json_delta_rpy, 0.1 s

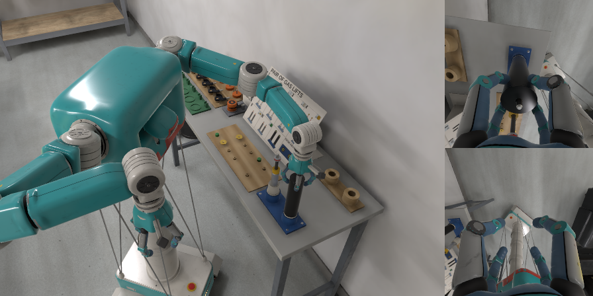R 309 -402 437, 0 0 -100, -100 8 0, 62, tips 0 -38 123, 38 0 123, 0 38 123, -38 0 123. L 571 67 218, 0 0 -100, 12 -99 0, 44, tips 0 28 123, 28 0 123, 0 -29 123, -30 0 123. Base. Camera 592 -782 1120, -24 70 -67, 95 31 -1

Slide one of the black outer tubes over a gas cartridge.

{"right": {"grip": 0.49}, "left": {"position": {"x": 0.2, "y": -0.3, "z": -0.6}, "grip": 0.24, "thumb": {"thumb_x": 0.0, "thumb_y": 8.6, "thumb_z": 3.6}, "index": {"index_x": 11.3, "index_y": 0.0, "index_z": 5.3}, "middle": {"middle_x": 2.0, "middle_y": -12.5, "middle_z": 5.5}, "ring": {"ring_x": -12.0, "ring_y": 0.0, "ring_z": 5.5}}}
